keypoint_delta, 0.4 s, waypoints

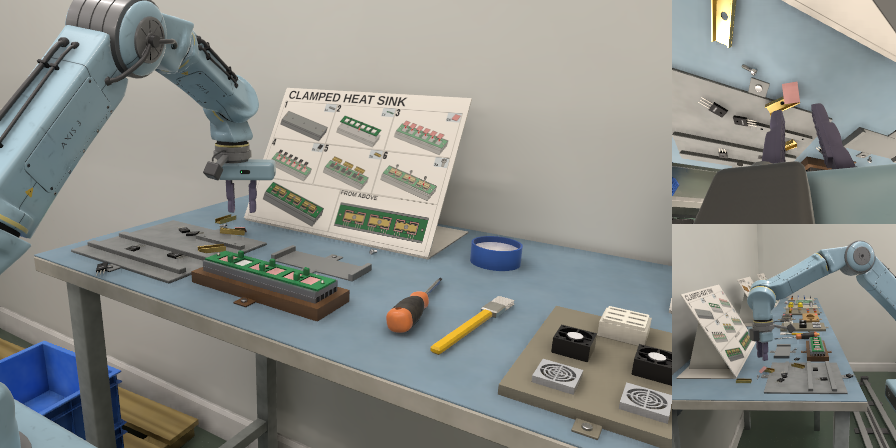R -189 283 1073, 0 100 0, 100 0 1, 28. Base. Camera 335, 0 28 96, 100 -2 0

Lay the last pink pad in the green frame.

R497508510501499504501499500 B500499500
